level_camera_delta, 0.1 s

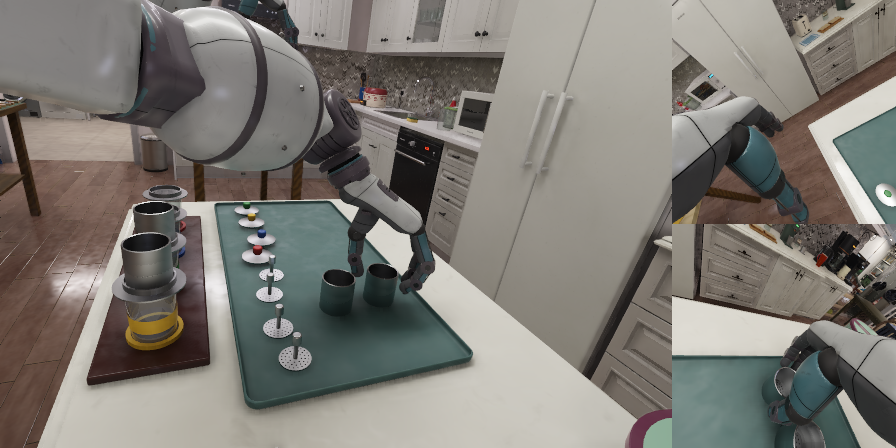R 111 299 519, 1 100 0, 97 -1 -25, 62, tips 21 17 153, 30 99 155, 5 99 154. L -183 -30 993, 0 100 0, -92 0 -38, 119, tips 22 14 152, 30 -130 154, 6 -130 154. Camera 353, 4 39 92, 99 -11 0

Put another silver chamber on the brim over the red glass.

R500508500500500500493t500505500i500495500m500495500 L500500500
